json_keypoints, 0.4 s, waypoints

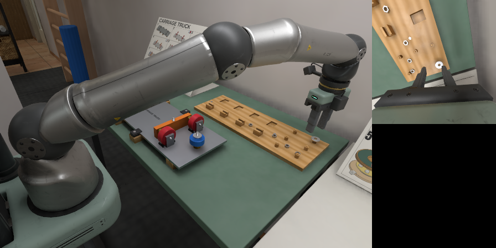R 687 -269 49, -1 1 -100, 97 -24 -1, 39. Base. Camera 27 -465 423, 53 65 -55, 78 -62 1
{"arm": {"points": [687.7, -270.1, 168.7, 658.2, -262.4, 49.0, 715.3, -276.6, 48.5]}, "base": [0.0, 0.0, 0.000]}

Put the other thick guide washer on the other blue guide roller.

{"arm": {"points": [700.3, -277.7, 146.7, 672.0, -270.9, 26.7, 729.1, -284.9, 26.8]}, "base": [0.1, -0.5, 0.000]}
